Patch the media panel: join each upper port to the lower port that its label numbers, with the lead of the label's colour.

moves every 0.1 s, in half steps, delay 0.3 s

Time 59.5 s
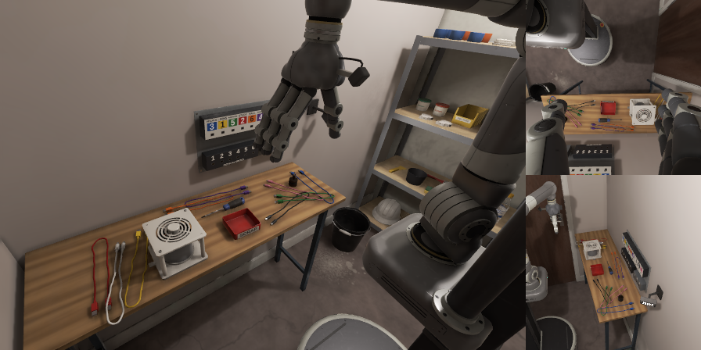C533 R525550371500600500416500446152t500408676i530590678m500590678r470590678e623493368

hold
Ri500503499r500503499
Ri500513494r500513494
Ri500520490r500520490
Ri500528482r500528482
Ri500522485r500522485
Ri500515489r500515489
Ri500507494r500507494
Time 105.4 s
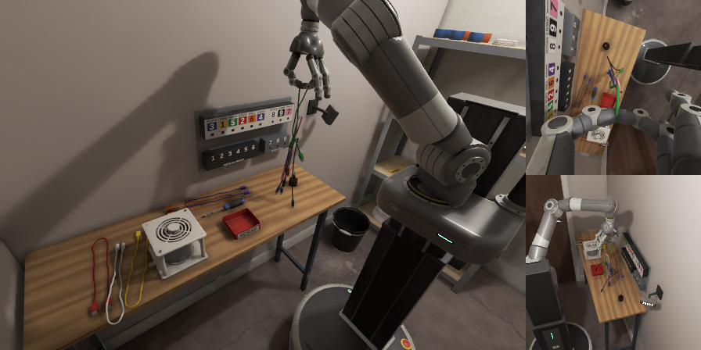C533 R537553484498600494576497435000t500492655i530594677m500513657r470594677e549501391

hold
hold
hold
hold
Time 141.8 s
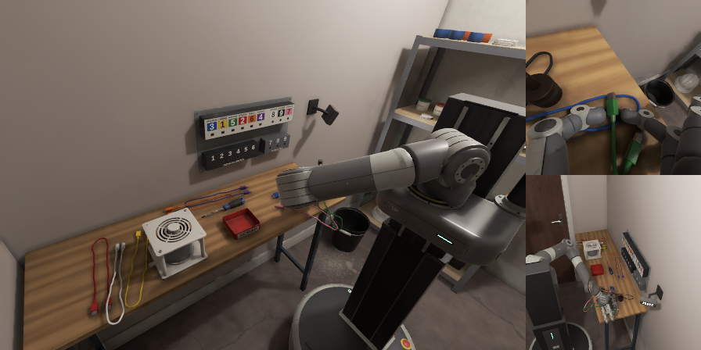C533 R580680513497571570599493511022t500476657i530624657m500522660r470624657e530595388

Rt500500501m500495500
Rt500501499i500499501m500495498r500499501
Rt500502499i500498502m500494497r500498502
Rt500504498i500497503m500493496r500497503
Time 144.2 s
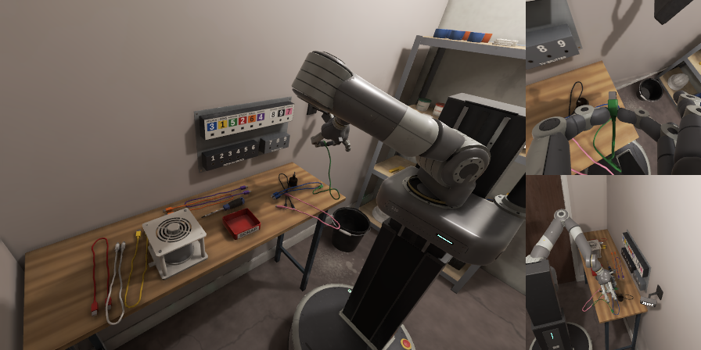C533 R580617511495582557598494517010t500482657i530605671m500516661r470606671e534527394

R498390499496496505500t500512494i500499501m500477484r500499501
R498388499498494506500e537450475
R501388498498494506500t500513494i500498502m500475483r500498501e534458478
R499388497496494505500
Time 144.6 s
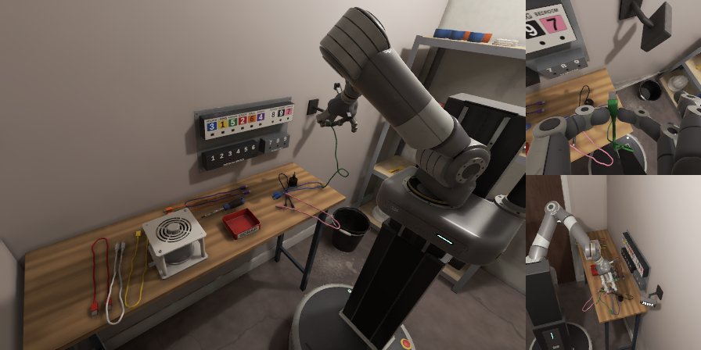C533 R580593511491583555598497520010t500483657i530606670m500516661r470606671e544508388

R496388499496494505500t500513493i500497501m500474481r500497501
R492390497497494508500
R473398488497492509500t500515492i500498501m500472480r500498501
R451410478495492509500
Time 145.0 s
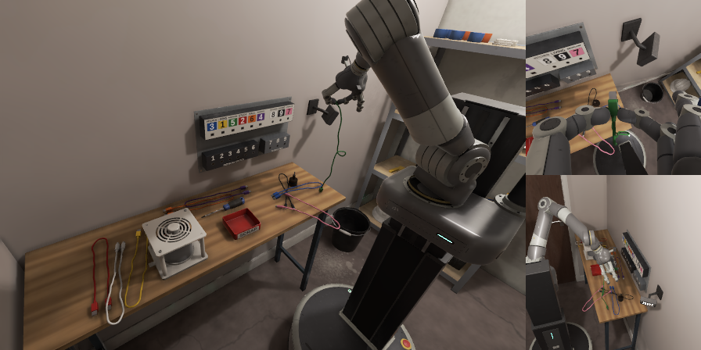C533 R580568510485584552597502524008t500483657i530604672m500515661r470604672e553498383

R425436466495492509500i500498501m500471479r500498501
R406466459497490509500
R397486456497490509500t500516491i500497501m500470477r500498501
R395494455495492509500i500498501m500470478r500497502
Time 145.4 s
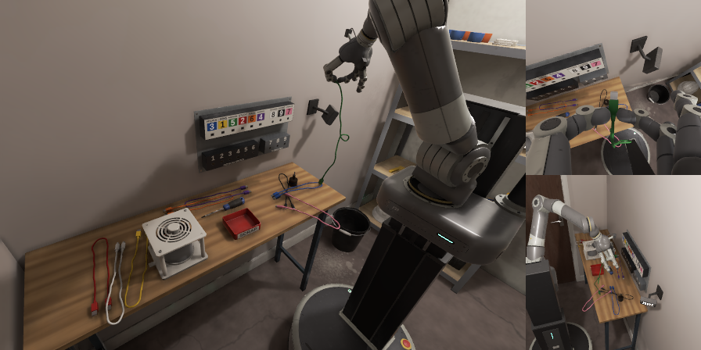C533 R573548506478584549595509529008t500484657i530602673m500515661r470602673e560492378

R398498454495494513500t500517491i500497502m500469476r500496502e486524463
R400498454496492518500t500516491m500470477e492520465
R400498454494492521500t500517490i500497501m500468475r500497501
R400498454493494525500t500518490i500498501m500467474r500498501
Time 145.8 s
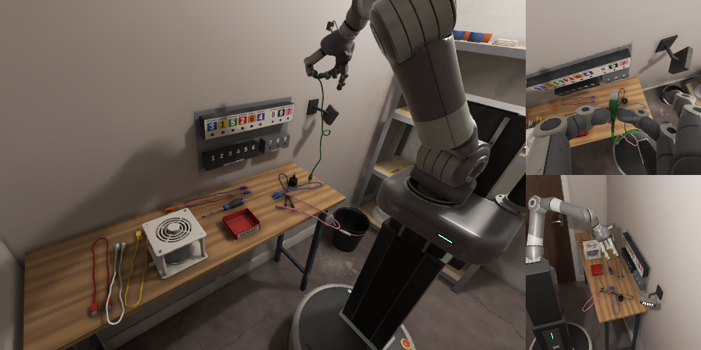C533 R550545496469584545593516534008t500484657i530599674m500515661r470599674e558495369

R400498454491494529500
R400498454492492533500i500499500
R401498455491494535500
R405498456489494534500
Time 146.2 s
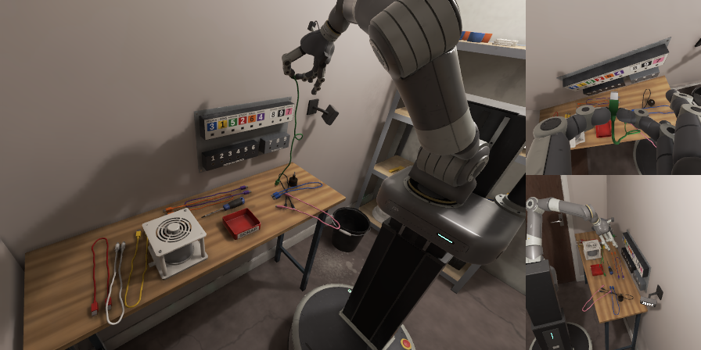C533 R527544486453579539587533537008t500484657i530596676m500515661r470596676e557500361

R420500462491494529500e495512483
R443500475494496521500
R469500486498498512500t500517491i500500501r500499501
Rt500514493i500497502m500472479r500496502
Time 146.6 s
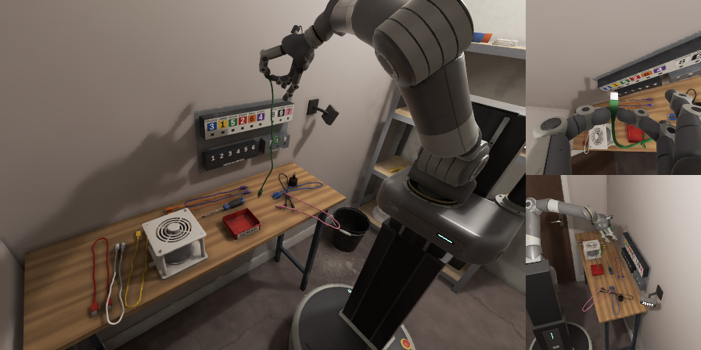C533 R505544476433568531574556537008t500484657i530594676m500515661r470595676e557502356

R500498500499500502500t500510495i500495502m500476483r500494502
Rt500507497m500481487r500496501
Ri500499500r500499500
Ri500502499r500503499
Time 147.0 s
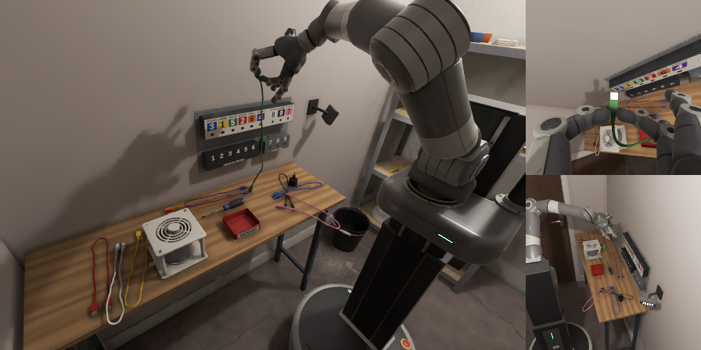C533 R500544473428563530570561537008t500484657i530593677m500515661r470593677e556504354

hold
Ri500503499r500503499
hold
hold
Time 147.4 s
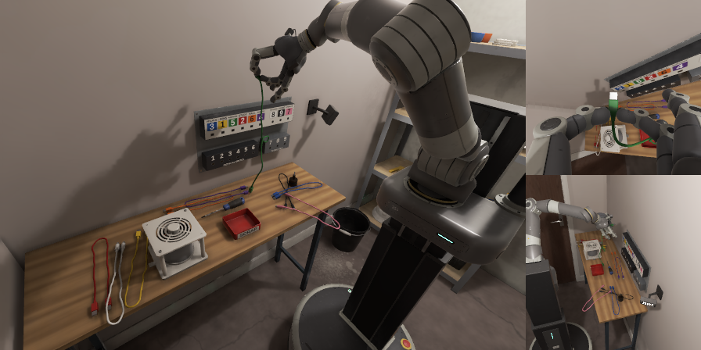C533 R499544473428563529569562537008t500483658i530591677m500515661r470592677e556503354

hold
hold
hold
hold
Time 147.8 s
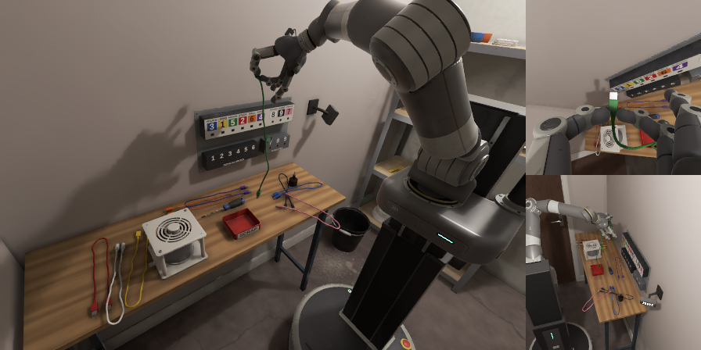C533 R500544473428563529569562537008t500483658i530594677m500515661r470593677e556503354

hold
hold
hold
hold
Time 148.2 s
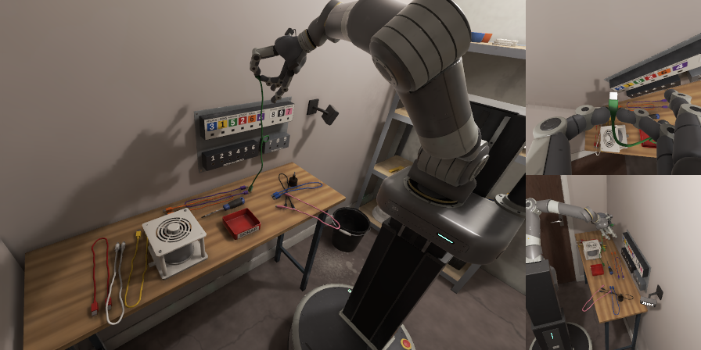C533 R500544473428563529569562537008t500483658i530594677m500515661r470593677e556503354

hold
hold
hold
hold
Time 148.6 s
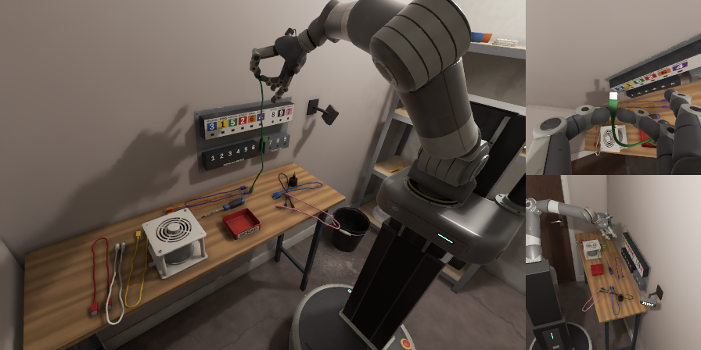C533 R500544473428563529569562537008t500483658i530594677m500515661r470593677e556503354

hold
hold
hold
hold
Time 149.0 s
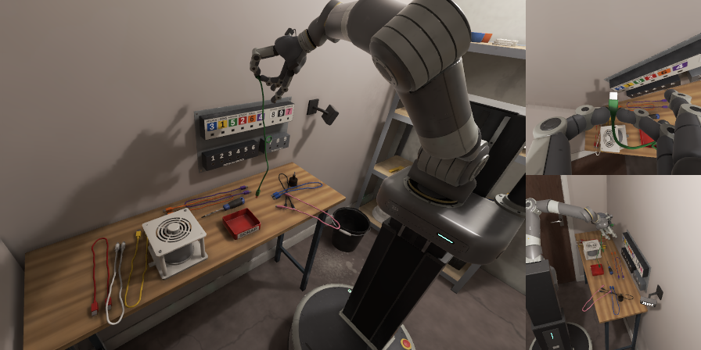C533 R500544473428563529569562537008t500483658i530594677m500515661r470593677e556503354

hold
hold
hold
hold
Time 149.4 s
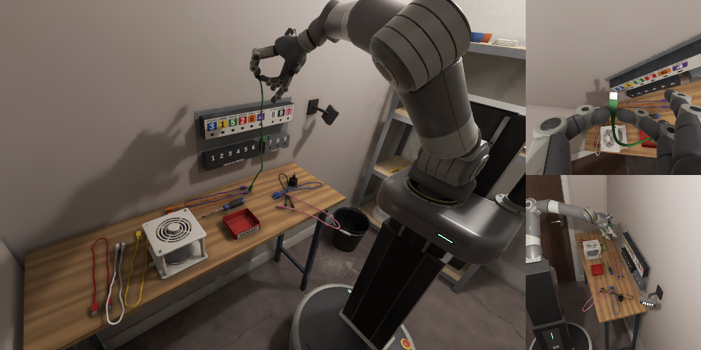C533 R500544473428563529569562537008t500483658i530594677m500515661r470593677e556503354

hold
hold
hold
hold
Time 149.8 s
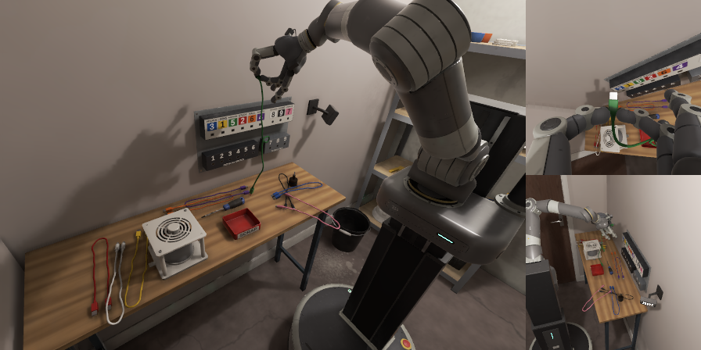C533 R500544473428563529569562537008t500483658i530594677m500515661r470593677e556503354

hold
hold
hold
hold
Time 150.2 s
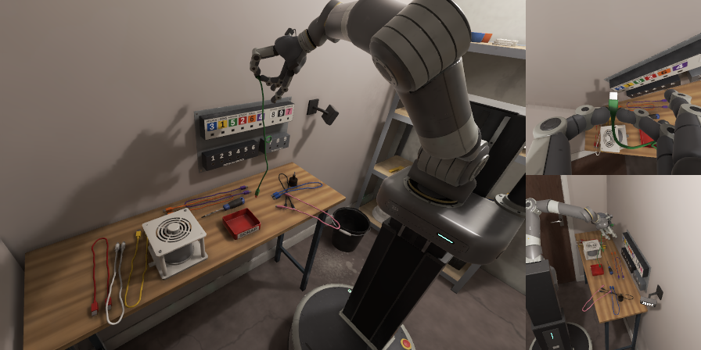C533 R500544473428563529569562537008t500483658i530594677m500515661r470593677e556503354

hold
hold
hold
hold
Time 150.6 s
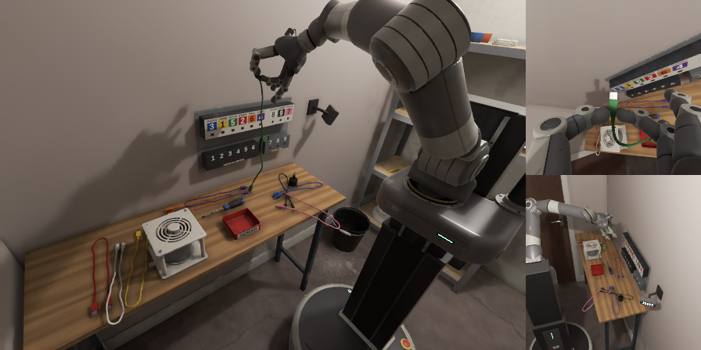C533 R500544473428563529569562537008t500483658i530594677m500515661r470593677e556503354

hold
hold
hold
hold
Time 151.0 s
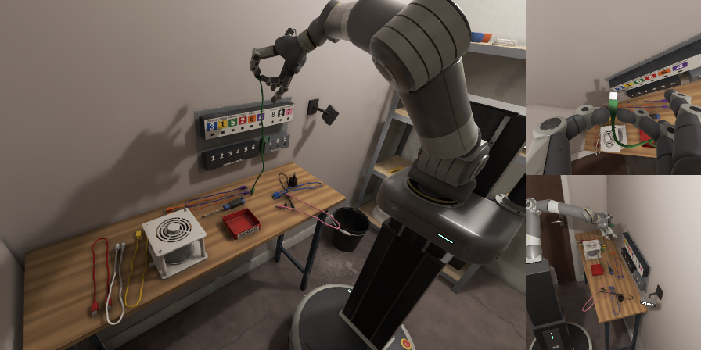C533 R500544473428563529569562537008t500483658i530594677m500515661r470593677e556503354

hold
hold
hold
hold
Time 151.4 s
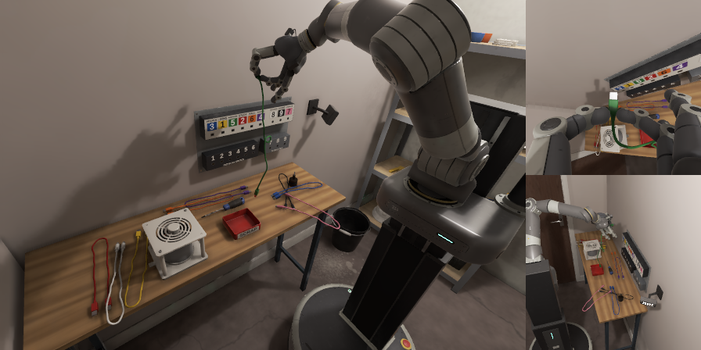C533 R500544473428563529569562537008t500483658i530594677m500515661r470593677e556503354

hold
hold
hold
hold
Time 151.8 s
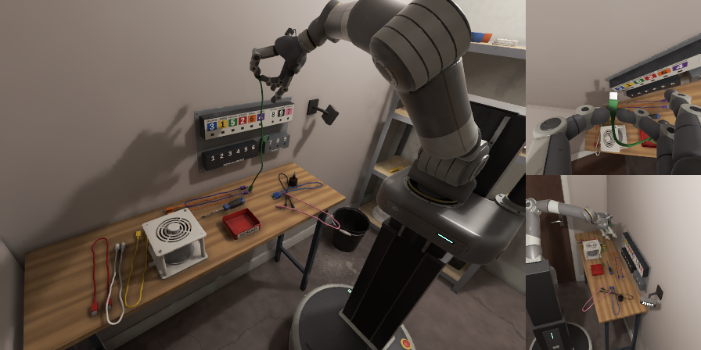C533 R500544473428563529569562537008t500483658i530594677m500515661r470593677e556503354

hold
hold
hold
hold
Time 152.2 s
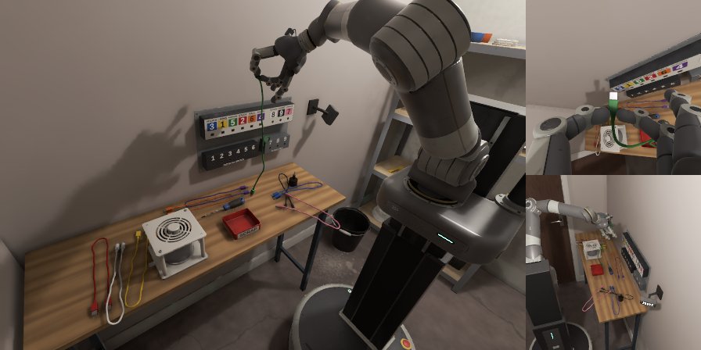C533 R500544473428563529569562537008t500483658i530594677m500515661r470593677e556503354

hold
hold
hold
Rt500507497i500501500m500481486
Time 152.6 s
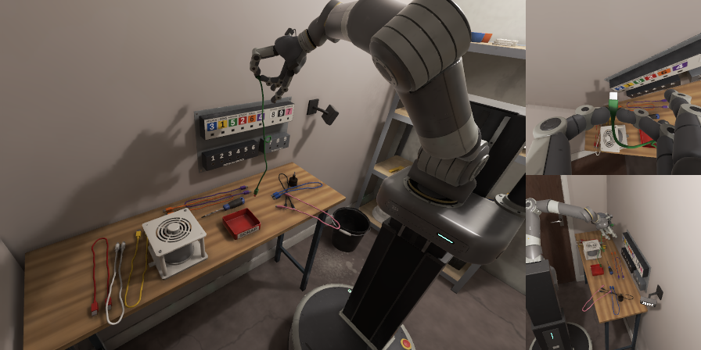C533 R500544473428563529569562537008t500483658i530594677m500515661r470593677e556503354

hold
hold
hold
Rt500511494m500488494
